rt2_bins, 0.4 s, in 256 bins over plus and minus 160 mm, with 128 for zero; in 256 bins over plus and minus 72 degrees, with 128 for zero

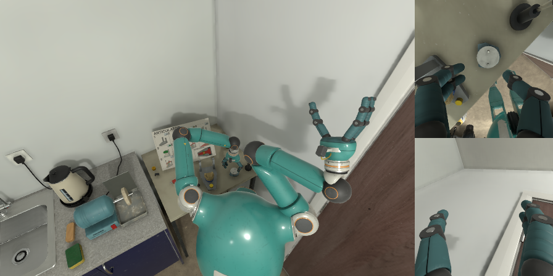R 129 -207 1682, 63 14 77, -56 -61 57, 126, tips 0 -75 146, 12 74 147, -12 74 147. L 423 86 936, 0 0 -100, -29 -96 0, 68, tips 0 43 145, 12 -42 146, -12 -42 147. Base. Camera -384 25 2045, 67 18 -72, 20 -98 -5

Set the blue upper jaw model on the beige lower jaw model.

0 128 128 128 128 128 128 0 128 128 128 128 128 128 128 128 128 138 117 120 128 128 139 116 128 128 128 128 128 128 128 128 128 128 128 128
